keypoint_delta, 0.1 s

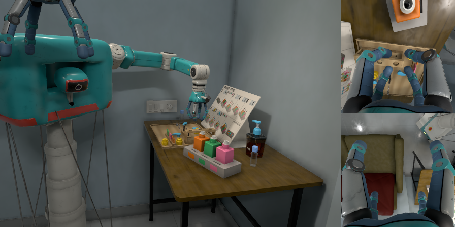R -193 6 410, 0 100 0, 54 0 84, 126, tips 0 -73 123, 72 0 123, 0 72 123, -72 0 123. L 135 306 1103, -1 100 0, -38 0 -92, 36, tips 0 25 123, 24 0 123, 0 -24 123, -25 0 123. Base. Camera 1222, 1 26 97, 100 -3 0

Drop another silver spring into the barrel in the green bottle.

R500500500 L489511550499499496502499504t500500500i500500500m500500500r500500500 B500500500
